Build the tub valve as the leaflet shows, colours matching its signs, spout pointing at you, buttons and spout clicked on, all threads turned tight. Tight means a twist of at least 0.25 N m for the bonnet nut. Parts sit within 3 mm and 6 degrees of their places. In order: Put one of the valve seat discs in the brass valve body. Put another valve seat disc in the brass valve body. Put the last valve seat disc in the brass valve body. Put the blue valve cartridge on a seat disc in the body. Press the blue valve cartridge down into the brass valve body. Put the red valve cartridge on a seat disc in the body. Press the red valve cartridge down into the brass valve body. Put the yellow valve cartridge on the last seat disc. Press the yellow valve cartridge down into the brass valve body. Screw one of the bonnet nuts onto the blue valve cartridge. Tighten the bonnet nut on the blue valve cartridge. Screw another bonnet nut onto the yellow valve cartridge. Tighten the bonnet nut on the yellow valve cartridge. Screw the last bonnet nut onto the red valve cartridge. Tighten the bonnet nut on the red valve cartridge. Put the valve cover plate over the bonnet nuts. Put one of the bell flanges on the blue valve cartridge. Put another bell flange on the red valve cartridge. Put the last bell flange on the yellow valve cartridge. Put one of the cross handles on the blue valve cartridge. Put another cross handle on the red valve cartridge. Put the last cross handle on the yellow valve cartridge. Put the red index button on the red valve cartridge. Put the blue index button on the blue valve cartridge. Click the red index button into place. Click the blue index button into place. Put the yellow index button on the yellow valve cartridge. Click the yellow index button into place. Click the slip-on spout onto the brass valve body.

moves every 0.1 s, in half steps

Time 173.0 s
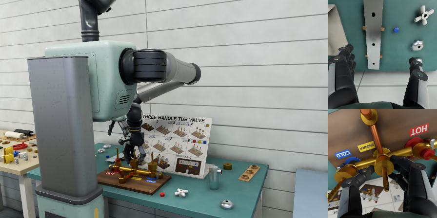C510 R461620565497600503416496555043t500473645i523527646m500534647r477521645e528516558 L428606644500600501415499553126t500576645i523427646m500426647r477425647e363508621

R498498501500396500500t500488500i500511500m500508499r500513501
R497498500500398500500t500491500i500508500m500506499r500511501e489472509
R497498500498396501500m500502499r500507501
R498498501498396501500i500501500m500499500
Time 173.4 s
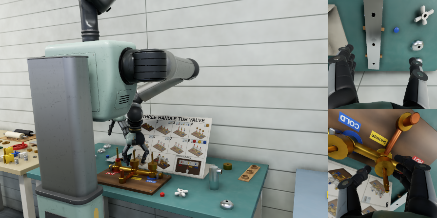C510 R461620566496600499402496481060t500463645i523536646m500541647r477534646e526510560 L427606644500600501415499553126t500576645i523427646m500426647r477425647e363508621

R497500500501396502500m500498500r500502500e476470513 Le507502502
R496500498501396502500m500497500
R496498498500394500500m500497500r500501500
R495498497500396500500m500497500
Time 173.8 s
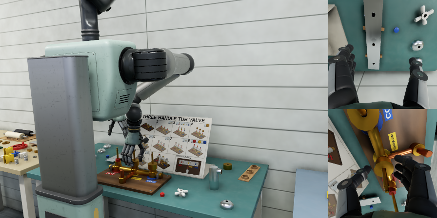C510 R460620566498600496444495417058t500463645i523536646m500538647r477536646e520504563 L427606644500600501415499553126t500576645i523427646m500426647r477425647e363508621

R497498497500398500500e464470513
R496498495498396501500
R498498494500396500500
R498498494500396500500e472488508
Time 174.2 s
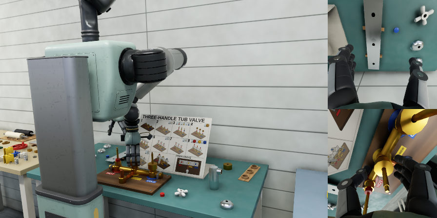C510 R459620566502600495517494402056t500463645i523536646m500536647r477536646e512498565 L427606644500600501415499553126t500576645i523427646m500426647r477425647e363508621

R499500493500398500500e490510504
R500500494498400501500e498516501
R499500493498396501500e494508502
R500498494501396502500e496506501
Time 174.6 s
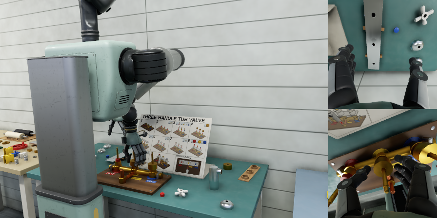C510 R459620565506600496581493442056t500463645i523536646m500536647r477536646e510499566 L427606644500600501415499553126t500576645i523427646m500426647r477425647e363508621

R502498493501398502500e500502500
R502498493500398500500e500506500
R502498493500396500500t500502500i500498500m500498500r500498500e504508499
R503500495500396500500t500505500i500495500m500495500r500495500
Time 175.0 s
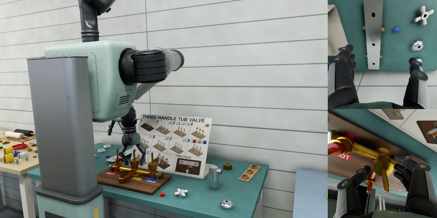C510 R459620564507600500599493514056t500463645i523536646m500536647r477536646e510500566 L427606644500600501415499553126t500576645i523427646m500426647r477425647e363509621

R505498496500396500500t500509500i500492500m500492500r500492500e509498498
R505498496500396500500t500511500i500489500m500489500r500489500
R506500495498398501500t500505499i500498500m500497500r500498500
R503500497498396501500t500515495i500494498m500492498r500494498
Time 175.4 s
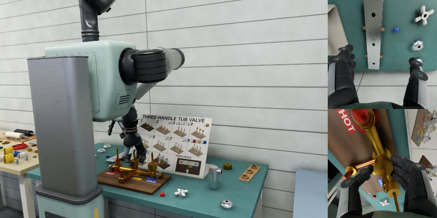C510 R460620564505600504560494580041t500471645i523527647m500530647r477527647e510498566 L427606644500600501415499553126t500576645i523427646m500426647r477425647e363508621

R502498499500404500500t500525489i500489496m500486495r500489496
R500498497501440502500t500528488i500486496m500482495r500486496
R499496498501478502500t500522491i500490497r500492498
R500496500t500522491i500489497m500479494r500496499
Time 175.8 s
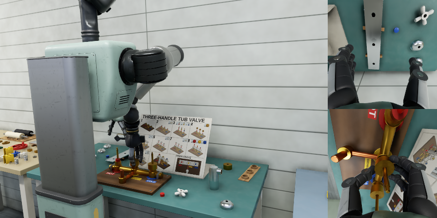C510 R461620564503600505518494598037t500477643i523525645m500531647r477516643e509495566 L427606644500600501415499553126t500576645i523427646m500426647r477425647e363508621

Rt500525490i500484496m500475493r500495499
R497496500500510500500t500523492i500486497m500476494r500496500
R497496500500548500500t500522492m500477494r500498500
R496496498500588500500t500521493i500487497r500501501
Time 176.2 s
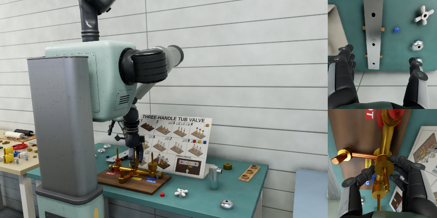C510 R460620564504600505531494595037t500476643i523524646m500531647r477513643e510496566 L427606644500600501415499553126t500576645i523427646m500426647r477425647e363508621

R494498500500610500500t500519494i500489497m500479495r500502501
R496498501500614500500t500516495i500490498m500481496r500503501
R497498503502612499500t500514495i500491498m500485497r500503501
R498498504502612499500t500512496i500493498m500486497r500503501
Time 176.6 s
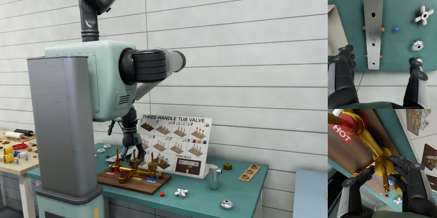C510 R459620564506600501590494543037t500476644i523524646m500530647r477515644e512502566 L427606644500600501415499553126t500576645i523427646m500426647r477425647e363508621

R498498504502612499500t500511497i500494499r500503501
R501498504502614499500t500510497i500495499r500503501
R502498506502614499500
R504498505502614499500t500510497
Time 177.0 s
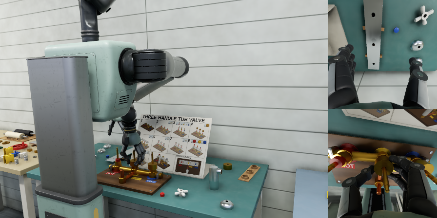C510 R458620565506600497593494464038t500475644i523524646m500530647r477518645e516509564 L427606644500600501415499553126t500576645i523427646m500426647r477425647e363508621

R505498503502614499500
R507498505502614499500e524526487
R508498503500612497500e524522487
R508498503500612497500e527526485
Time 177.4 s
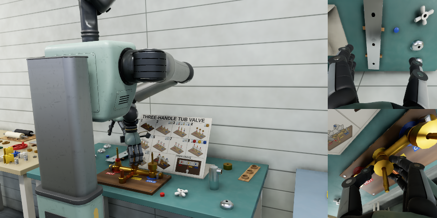C510 R458620565502600495537494407038t500474644i523524646m500530647r477519645e521515562 L427606644500600501415499553126t500576645i523427646m500426647r477425647e363508621

R510498502500614497500e528526484
R510498499500612500500e522502489
R511498498500614500500e522498489
R511498498499612498500e522512486
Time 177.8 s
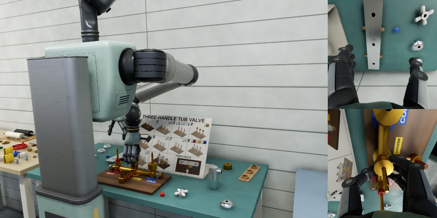C510 R459620566498600496457495410038t500475644i523524646m500530647r477519645e526518559 L427606644500600501415499553126t500576645i523427646m500426647r477425647e363508621

R512498495499614498500e524524482
R510498494499614498500e519504489
R509498492500614500500e512498492
R509498492500612500500e514512488
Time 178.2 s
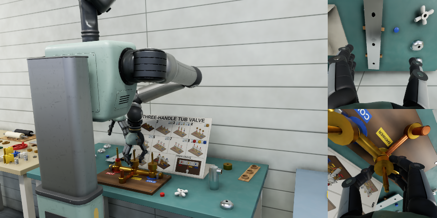C510 R460620566496600499405496470038t500475644i523524646m500530647r477519645e529520557 L427606644500600501415499553126t500576645i523427646m500426647r477425647e363508621

R506498492499614498500e508510493
R505498490499612498500e501494502
R503498492500610500500e498496501
R502498490500612500500t500507498i500496499m500490498e494492505
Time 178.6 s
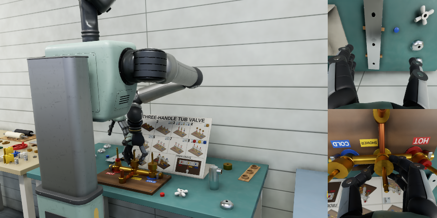C510 R461620566497600503414496550038t500475644i523524646m500530647r477519645e530520556 L427606644500600501415499553126t500576645i523427646m500426647r477425647e363508621

R501498492500612500500t500502500i500499500m500497500e491500505
R499498493500596500500t500499500i500501500m500501500
R500498494500520500500r500501500
R502500499500438500500t500499500i500501500m500501500r500502500
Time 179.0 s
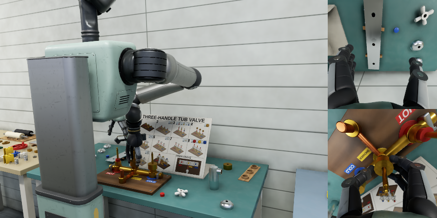C510 R461620565499600505452496588041t500473645i523525647m500532648r477519645e528521557 L427606644500600501415499553126t500576645i523427646m500426647r477425647e363508621

R501500502500400500500i500501500e503476503
R501498502500390500500t500497500i500503500m500502500r500504500
R501498502500390500500t500492500i500507500m500506499r500510501e500470506
R501498502498390501500t500490500i500509500m500509499r500514501
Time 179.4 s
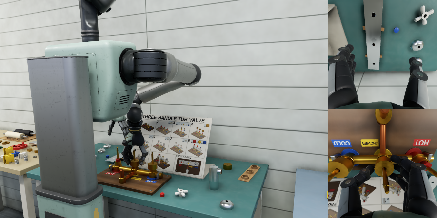C510 R461620565497600502404496529047t500470645i523528647m500535648r477523645e528516558 L427606644500600501415499553126t500576645i523427646m500426647r477425647e363508621

R498498501498390501500m500506499r500512501
R497498503501390502500m500501500e484470512
R497500500501390502500i500502500m500498500
R496498498500388500500m500496500r500502500
